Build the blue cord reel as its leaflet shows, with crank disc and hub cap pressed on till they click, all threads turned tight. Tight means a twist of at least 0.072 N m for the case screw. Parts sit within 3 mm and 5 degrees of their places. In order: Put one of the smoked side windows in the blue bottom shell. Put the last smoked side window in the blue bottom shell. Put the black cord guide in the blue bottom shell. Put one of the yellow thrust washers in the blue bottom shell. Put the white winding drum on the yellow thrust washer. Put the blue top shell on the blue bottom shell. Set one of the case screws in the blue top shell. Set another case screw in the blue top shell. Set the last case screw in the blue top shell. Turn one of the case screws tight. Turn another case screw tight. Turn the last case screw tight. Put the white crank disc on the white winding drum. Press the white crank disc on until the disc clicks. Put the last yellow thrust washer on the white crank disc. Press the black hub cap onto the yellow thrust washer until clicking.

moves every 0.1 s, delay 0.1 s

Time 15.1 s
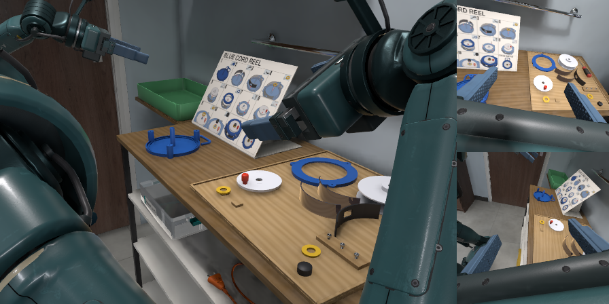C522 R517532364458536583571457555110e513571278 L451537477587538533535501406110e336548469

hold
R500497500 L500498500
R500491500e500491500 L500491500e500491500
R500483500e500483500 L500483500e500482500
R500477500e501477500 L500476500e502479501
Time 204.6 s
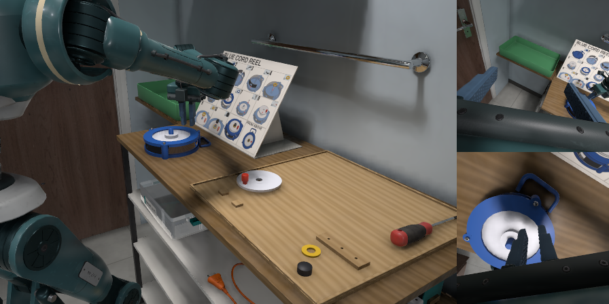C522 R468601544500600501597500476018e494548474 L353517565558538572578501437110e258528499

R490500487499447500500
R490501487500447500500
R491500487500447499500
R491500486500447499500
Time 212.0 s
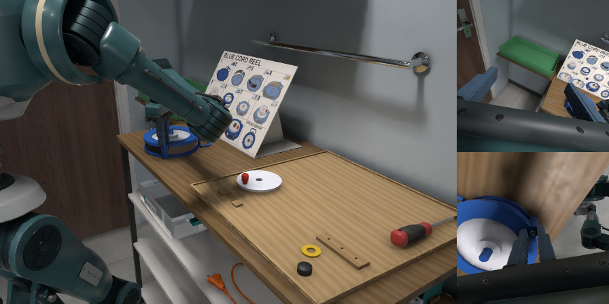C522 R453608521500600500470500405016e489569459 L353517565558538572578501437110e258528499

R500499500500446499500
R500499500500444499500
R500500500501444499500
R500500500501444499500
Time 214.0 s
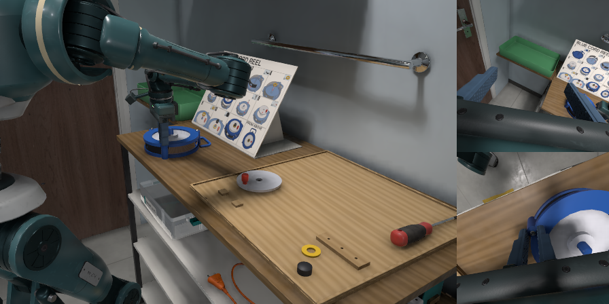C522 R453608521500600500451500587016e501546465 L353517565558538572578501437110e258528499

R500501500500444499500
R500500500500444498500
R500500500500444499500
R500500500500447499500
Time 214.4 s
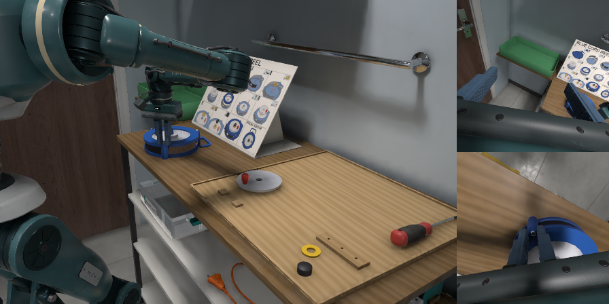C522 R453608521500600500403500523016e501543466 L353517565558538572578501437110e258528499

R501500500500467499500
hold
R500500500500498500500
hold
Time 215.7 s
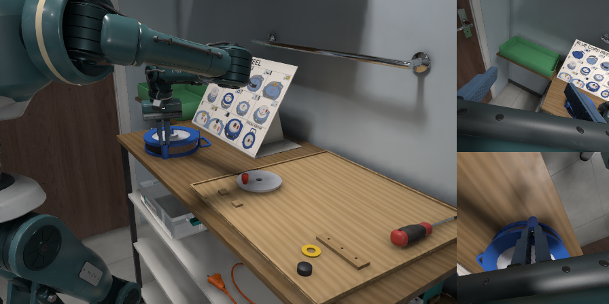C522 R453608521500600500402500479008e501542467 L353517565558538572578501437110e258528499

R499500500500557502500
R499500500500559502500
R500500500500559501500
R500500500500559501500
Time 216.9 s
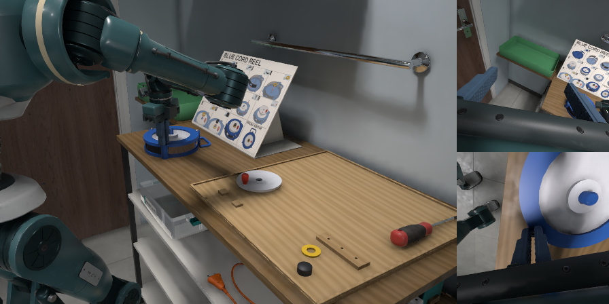C522 R453608521500600500569500573008e498553463 L353517565558538572578501437110e258528499

R500500500500559501500
R500500500500559501500
R500500500500560501500
R500500500500560502500
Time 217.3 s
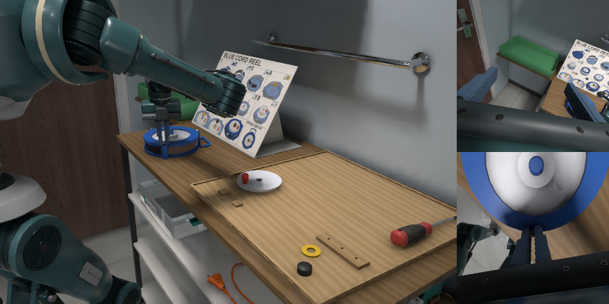C522 R453608521500600500600500506008e497557462 L353517565558538572578501437110e258528499

R500500500500559502500
R499500500500559501500e495509498
R499500500500559501500
R500500500500559501500
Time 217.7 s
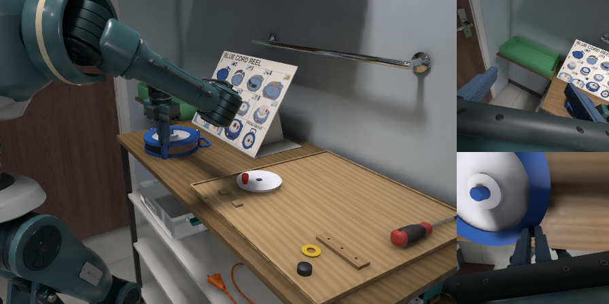C522 R453608521500600500569500428008e495561461 L353517565558538572578501437110e258528499

R500500500500559502500
R500500500500555502500
R500500500500535501500
hold
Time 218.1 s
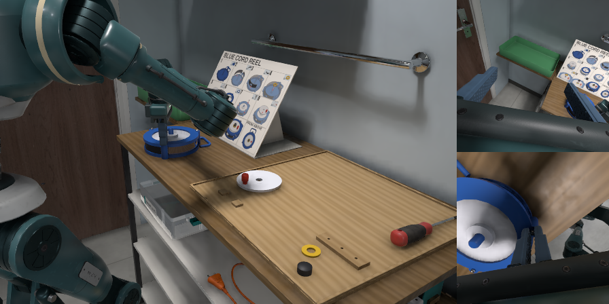C522 R453608521500600500485500401008e491567459 L353517565558538572578501437110e258528499

R500500500500502500500
hold
R500500500500500500510
R500500500500500500508
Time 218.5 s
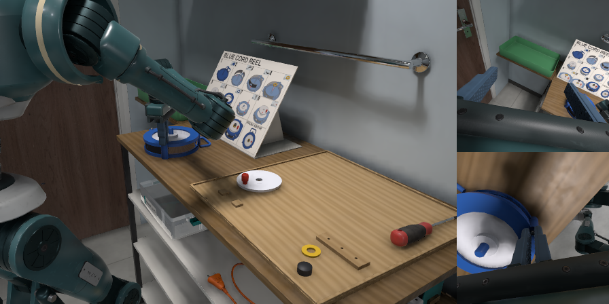C522 R453608521500600500480500402008e491567459 L353517565558538572578501437110e258528499

hold
hold
R500500500500496500500
R500500500500478499500
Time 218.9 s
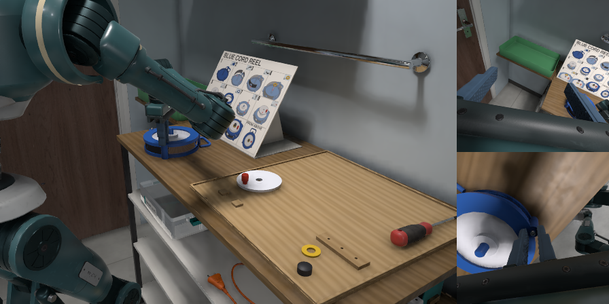C522 R453608521500600500481500402016e491567459 L353517565558538572578501437110e258528499

R500500500500458499500
R500499500500448499500
R500499500500446499500
R500500500500445499500
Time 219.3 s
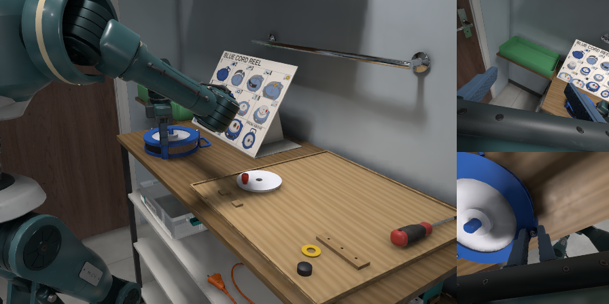C522 R453608521500600500548500412016e494562461 L353517565558538572578501437110e258528499

R500500500500445499500
R500500500500445499500
R500500500500445499500
R500500500500445499500
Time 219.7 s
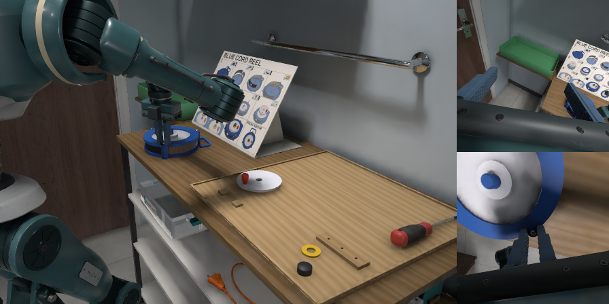C522 R452608521500600500593500464016e496558462 L353517565558538572578501437110e258528499

R500500500500445499500
R500500500500446499500
R500500500500445499500
R500500500500445499500
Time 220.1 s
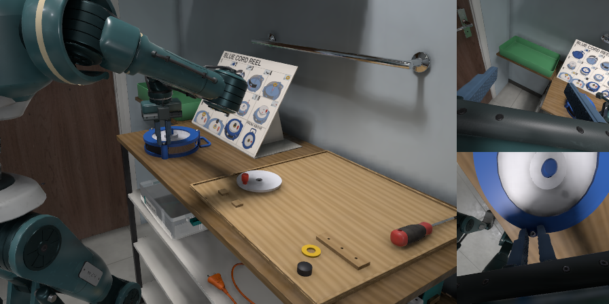C522 R452608521500600500586500550016e498553463 L353517565558538572578501437110e258528499

R500499500500445499500
R500500500500445499500
R500500500500445499500
R501500500500445499500
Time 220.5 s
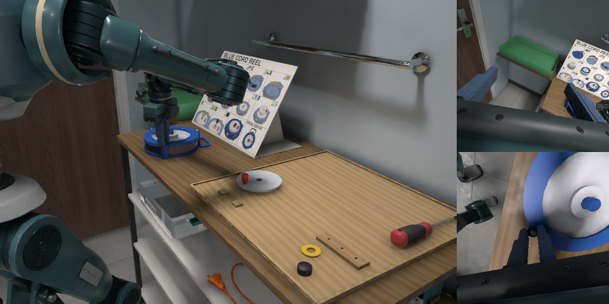C522 R452608521500600500534500594016e499550464 L353517565558538572578501437110e258528499

R501500500500445499500
R500500500500445499500
R500500500500445499500
R500500500500446499500
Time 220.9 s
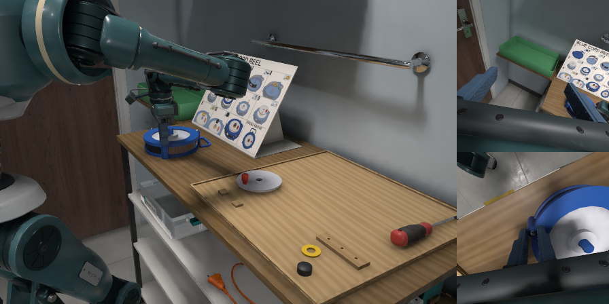C522 R453608521500600500447500585016e501546465 L353517565558538572578501437110e258528499

R500501500500446499500
R500501500500445499500
R500500500500445499500
R500500500500445498500
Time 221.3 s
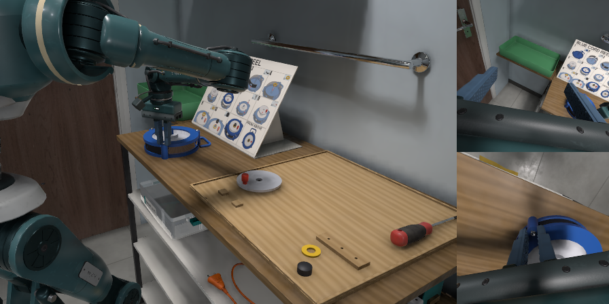C522 R452608521500600500405499531016e501543466 L353517565558538572578501437110e258528499

R500500500500449498500
R500500500500468499500
R500500500499487500500
hold
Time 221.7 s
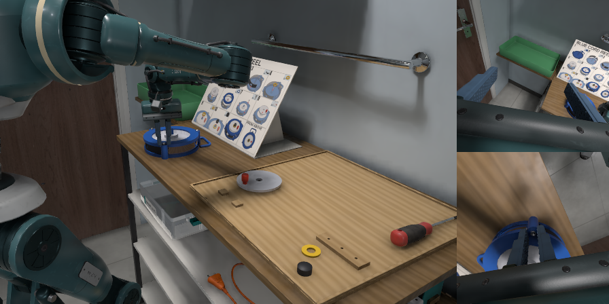C522 R452608521500600500404500474016e501541467 L353517565558538572578501437110e258528499

hold
hold
R500500500500501500484
hold
hold
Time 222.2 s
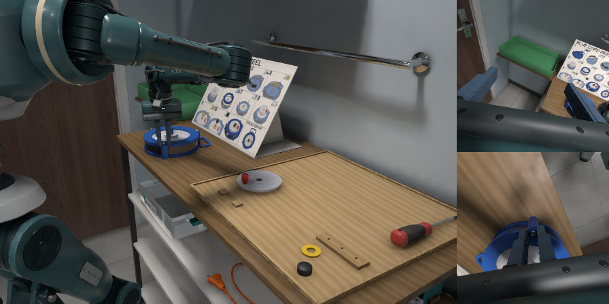C522 R453608521500600499404500473013e501541467 L353517565558538572578501437110e258528499

hold
R500500500501504500500
R500500500501524500500
R500500500500545501500
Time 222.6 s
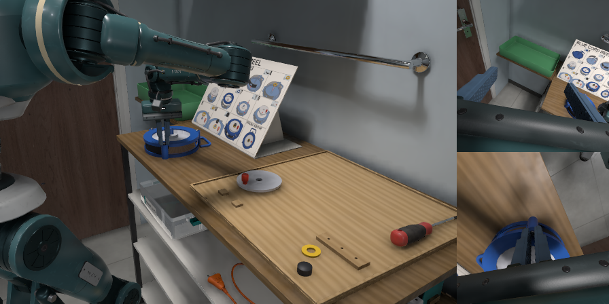C522 R453608521500600500403500475008e501541467 L353517565558538572578501437110e258528499

R500500500500557502500
R500500500500558502500
R500500500500559502500
R500500500500559501500
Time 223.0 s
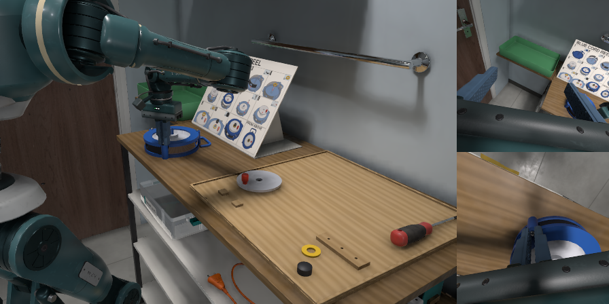C522 R453608521500600500412500547008e501544466 L353517565558538572578501437110e258528499

R500500500500559501500
R499500500500559501500
R499500500500560501500
R500500500501559502500
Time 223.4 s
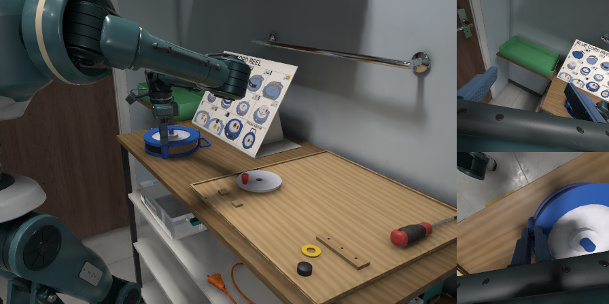C522 R453608521500600500490500599008e500549465 L353517565558538572578501437110e258528499

R500500500501559502500
R500500500500559501500
R500500500500559501500
R500500500500559501500
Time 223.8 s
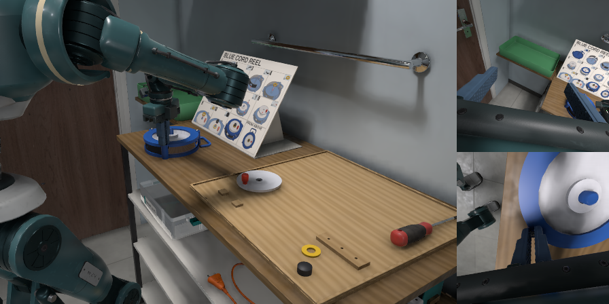C522 R453608521500600500561500579008e499552464 L353517565558538572578501437110e258528499

R500500500500560502500
R500500500500559502500
R500500500500559501500
R499500500500559501500
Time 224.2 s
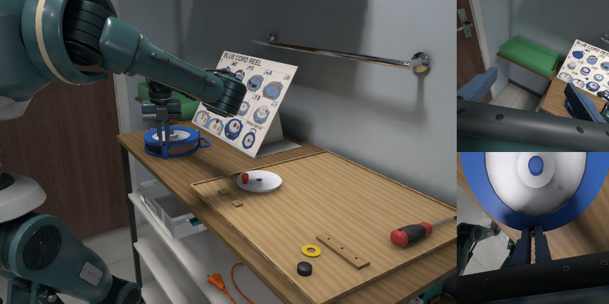C522 R453608521500600500600500495008e497557462 L353517565558538572578501437110e258528499

R499500500500560501500
R500500500500559501500
R500500500500560502500
R500500500500560502500
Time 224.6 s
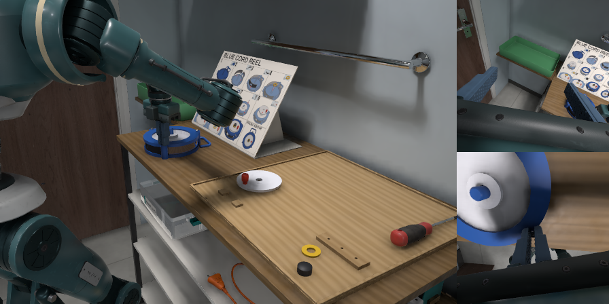C522 R453608521500600500569500428008e494561461 L353517565558538572578501437110e258528499

R500500500500559501500
R500500500500555501500e493510498
R500500500500536501500
hold
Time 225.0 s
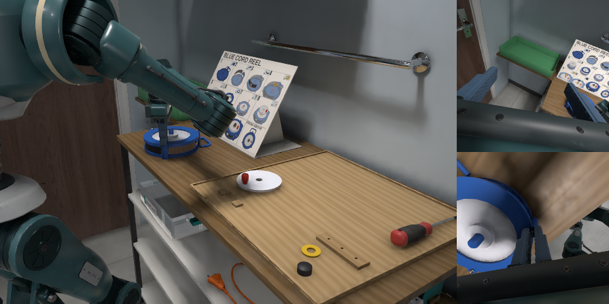C522 R453608521500600500485500401008e491567459 L353517565558538572578501437110e258528499

R500500500500502500500
hold
hold
R500500500500500500510
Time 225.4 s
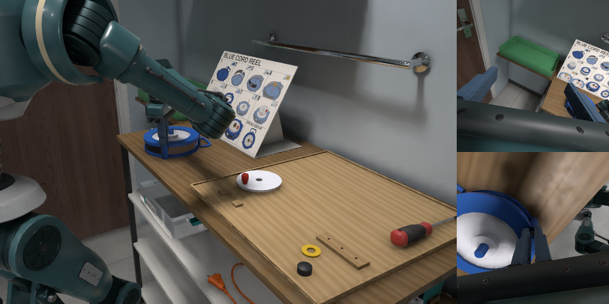C522 R453608521500600500480500402008e491567459 L353517565558538572578501437110e258528499

R500500500500500500508
hold
hold
R500500500500496500500
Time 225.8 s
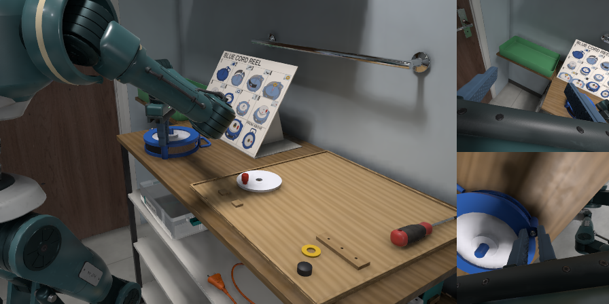C522 R453608521500600500480500402016e491567459 L353517565558538572578501437110e258528499

R500499500500477499500
R500499500500458499500
R500499500500448499500
R500499500500446499500
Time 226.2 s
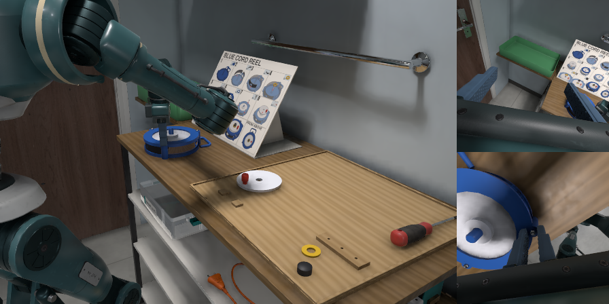C522 R453608521500600500521500402016e492565460 L353517565558538572578501437110e258528499

R500499500501446499500
R500500500500445499500
R500500500500445499500
R500500501500446499500
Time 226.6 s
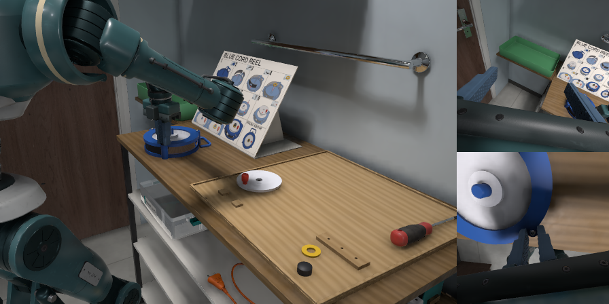C522 R453608521501600500584499446016e496559461 L353517565558538572578501437110e258528499

R500500500500445499500
R500500500500446499500
R500500500500446499500
R500500500500445499500
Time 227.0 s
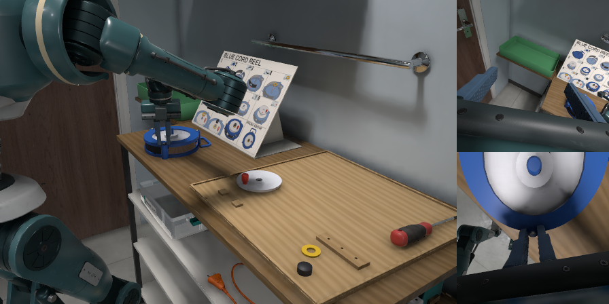C522 R453608521500600500597499523016e498555463 L353517565558538572578501437110e258528499

R500500500500445499500
R500499500500446499500
R501499500500445499500
R501500500500445499500
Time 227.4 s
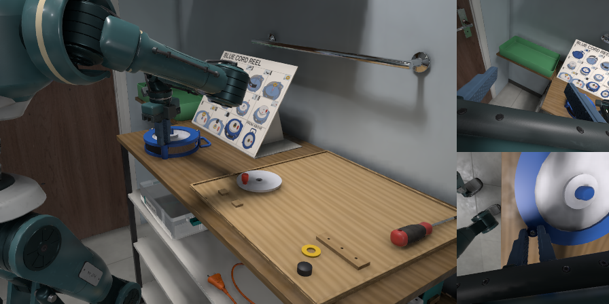C522 R453608521500600500542500591016e500550464 L353517565558538572578501437110e258528499

R500500500500446499500
R500500500500446499500
R500500500500445499500
R500501500500445499500
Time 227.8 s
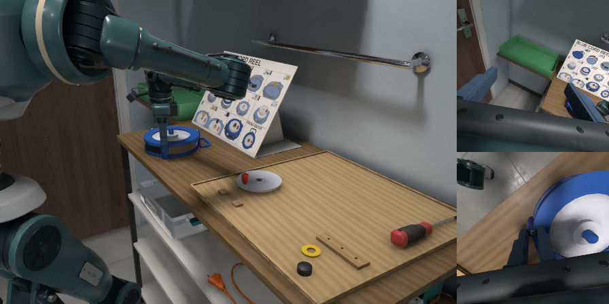C522 R453608521500600500475500597016e500547465 L353517565558538572578501437110e258528499

R500501500500445499500
R500501500500446498500
R500500500500445498500
R500500500499446499500
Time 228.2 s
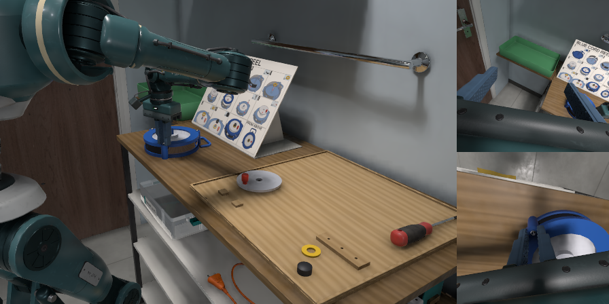C522 R453608521500600500413500550016e501544466 L353517565558538572578501437110e258528499

R500500500499445499500
R500500500500449499500
R500500500500467499500
R500500500500487500500
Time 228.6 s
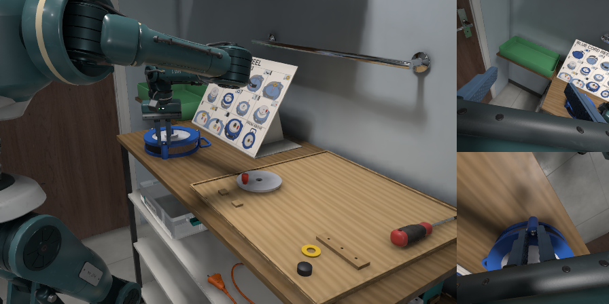C522 R453608521500600500403500478016e501541467 L353517565558538572578501437110e258528499

hold
hold
hold
R501499500500500500484
hold
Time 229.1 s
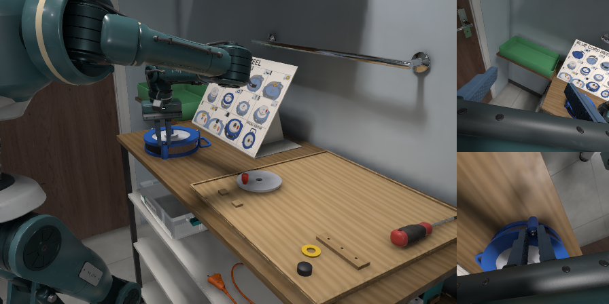C522 R452608521500600500404500473015e502541467 L353517565558538572578501437110e258528499

hold
R500500500
R500500500500505500500
R500500500500524500500
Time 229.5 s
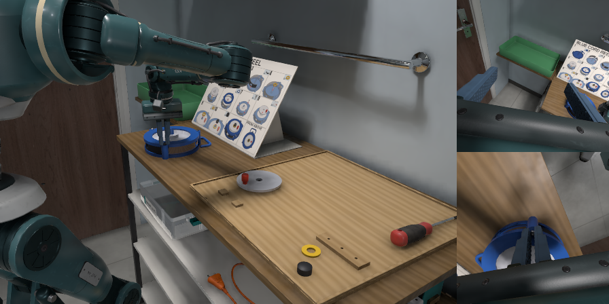C522 R453608521500600500404499473007e502541467 L353517565558538572578501437110e258528499

R500500500500546501500
R500500500500557501500
R499500500500559501500
R499500500500559501500
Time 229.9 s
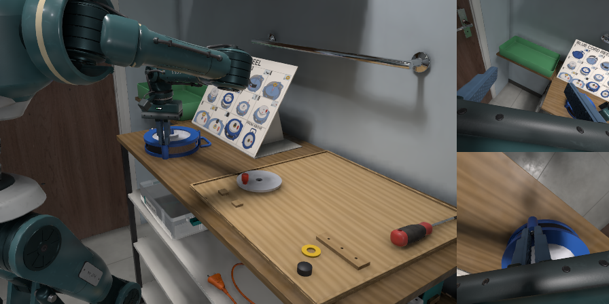C522 R453608521500600500407500537007e501544466 L353517565558538572578501437110e258528499

R499500500500559502500
R500500500501560502500
R500500500501560501500
R500500500500559501500
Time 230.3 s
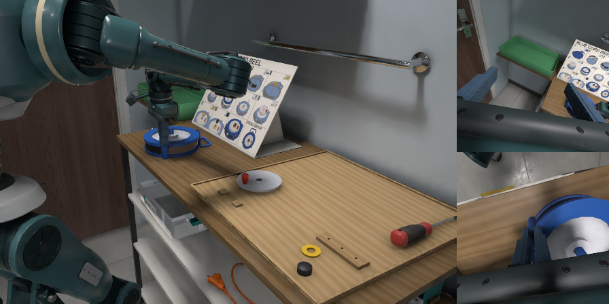C522 R453608521500600500458500591007e501547465 L353517565558538572578501437110e258528499

R500500500500559502500
R499500500500560502500
R499500500500560501500
R500500500500558501500
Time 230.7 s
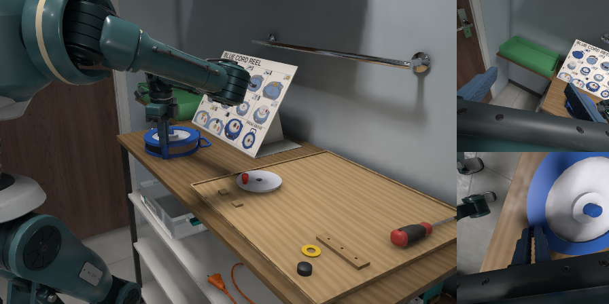C522 R453608521500600500543500590007e499551464 L353517565558538572578501437110e258528499

R500500500500559501500
R500500500500560501500
R500500500500559501500
R500500500500559502500
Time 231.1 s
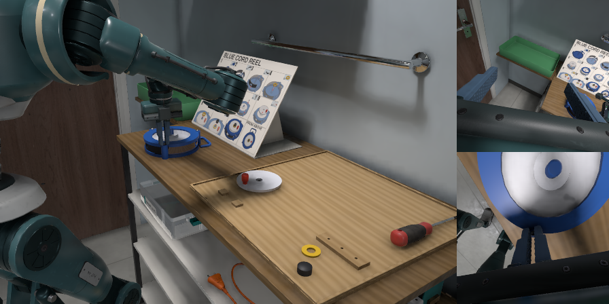C522 R453608521500600500596500527007e498555463 L353517565558538572578501437110e258528499

R500500500500559502500
R500500500500559501500
R500500500500559501500
R499501500500560501500
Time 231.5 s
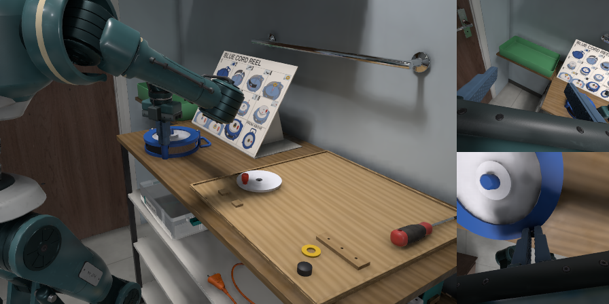C522 R453608521500600500583500445007e496560461 L353517565558538572578501437110e258528499

R499501500500559502500
R499501500500559502500
R500501500500556501500
R500501500499536500500e496505499
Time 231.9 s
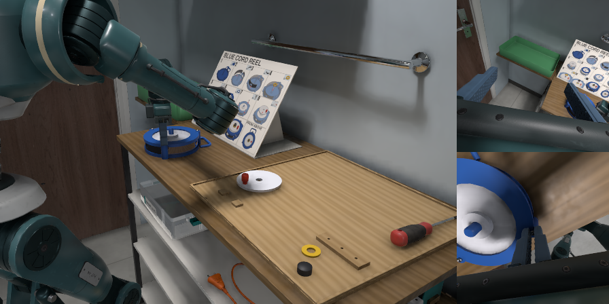C522 R452608521500600500502500400008e491567459 L353517565558538572578501437110e258528499

R500501500500514500500
hold
hold
R500501500500500500511
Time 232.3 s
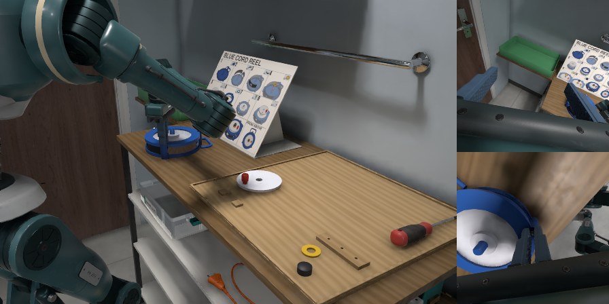C522 R453608521500600500480500402007e491567460 L353517565558538572578501437110e258527499

hold
hold
hold
hold
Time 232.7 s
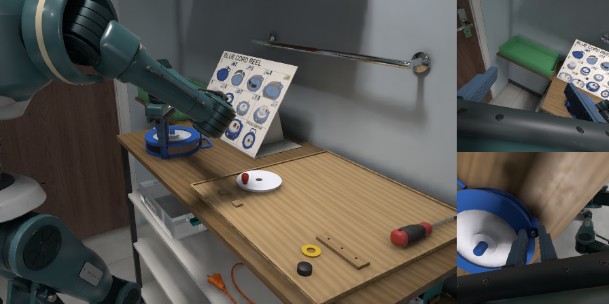C522 R453608521500600500480500402018e491567459 L353517565558538572578501437110e258527499

hold
R501492499
R503484497500499500518
R512479491499497498500e515483498
R522480482499495495500e525471491
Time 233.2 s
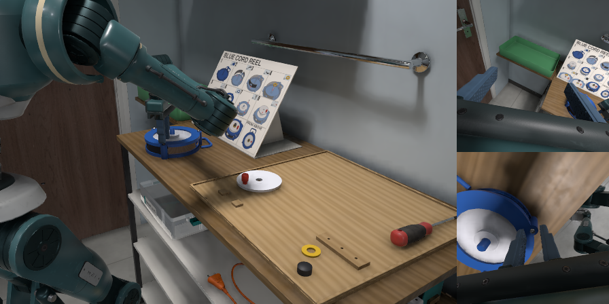C522 R455603519501600500482500402033e494563459 L353517565558538572578501437110e258528499

R532485473499493493500e530468478
R538491467499492492500e527473467
R542495464499491492500
R543496463499491491500
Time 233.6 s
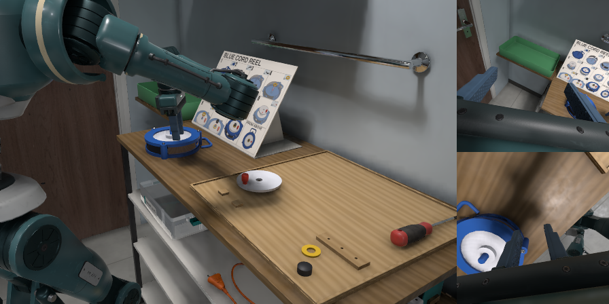C522 R467598508511599500492501400036e503554451 L353517565558538572578501437110e258527499

R543497464499491491500
R543496465500490491500
R542497465500490491500
R542496464500491491500
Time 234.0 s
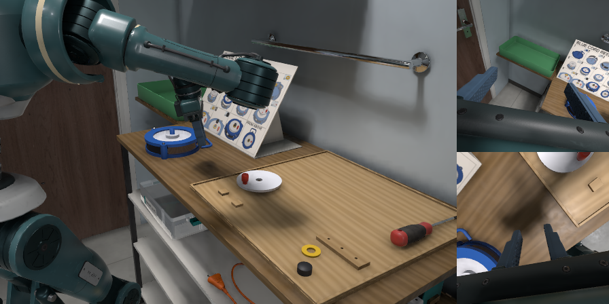C522 R485596493523597502506500400036e511543432 L353517565558538572578501437110e258527499

R542497464501491491500
R542498465501491492500
R538504467501493493500
R533510471501495495500
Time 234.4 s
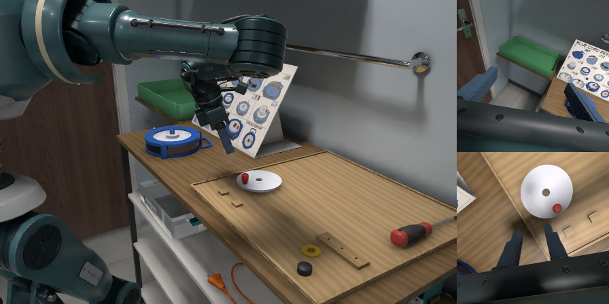C522 R503595478535594507519500402036e512524412 L353517565558538572578501437110e258527499

R523513479
R515513487
R507508494
hold
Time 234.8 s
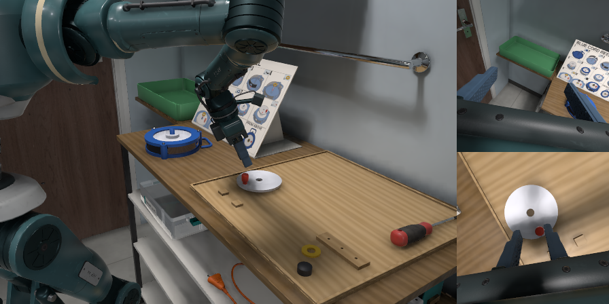C522 R512600471537592509522500403036e510513404 L353517565558538572578501437110e258527499

hold
hold
hold
R500508498
R500515496499500500492
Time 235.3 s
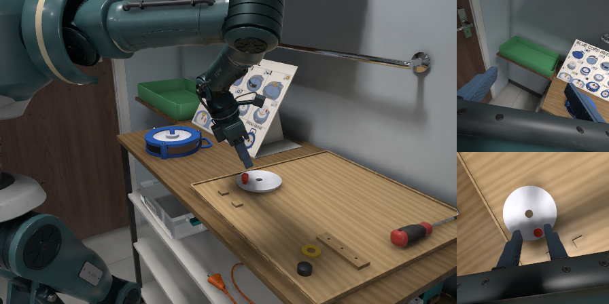C522 R512601470537592509522500402036e510513404 L353517565558538572578501437110e258527499

R500519496
R500518498
R500517499
R500514500
